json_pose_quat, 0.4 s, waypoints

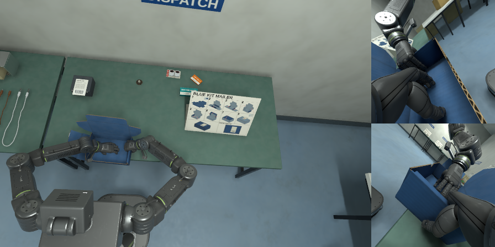R 442 -74 818, 0 10 -100, 0 99 10, 4, tips 19 24 104, 16 41 104, 4 41 103, -11 41 101, -24 41 92. L 420 36 815, -2 -1 -100, -18 98 -1, 53, tips 12 -8 104, 18 -72 106, 3 -74 106, -10 -72 102, -23 -73 91. Base. Camera 96 -260 2227, 36 -10 -93, 3 -99 12
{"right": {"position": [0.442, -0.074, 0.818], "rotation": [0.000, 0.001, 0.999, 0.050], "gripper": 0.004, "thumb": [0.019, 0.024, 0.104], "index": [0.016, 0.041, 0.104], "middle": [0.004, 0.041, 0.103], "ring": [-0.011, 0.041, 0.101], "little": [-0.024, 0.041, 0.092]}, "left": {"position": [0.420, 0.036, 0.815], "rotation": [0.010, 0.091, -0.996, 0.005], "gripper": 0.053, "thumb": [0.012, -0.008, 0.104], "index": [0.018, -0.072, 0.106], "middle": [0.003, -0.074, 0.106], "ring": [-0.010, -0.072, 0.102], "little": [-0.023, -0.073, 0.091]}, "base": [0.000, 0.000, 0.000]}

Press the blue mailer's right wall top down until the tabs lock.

{"right": {"position": [0.442, -0.075, 0.810], "rotation": [-0.001, 0.003, 0.999, 0.050], "gripper": 0.007, "thumb": [0.019, 0.023, 0.104], "index": [0.017, 0.043, 0.105], "middle": [0.004, 0.043, 0.104], "ring": [-0.011, 0.043, 0.102], "little": [-0.024, 0.041, 0.093]}, "left": {"position": [0.420, 0.036, 0.813], "rotation": [0.012, 0.092, -0.996, 0.002], "thumb": [0.012, -0.007, 0.104], "middle": [0.003, -0.074, 0.105], "ring": [-0.010, -0.072, 0.101]}}
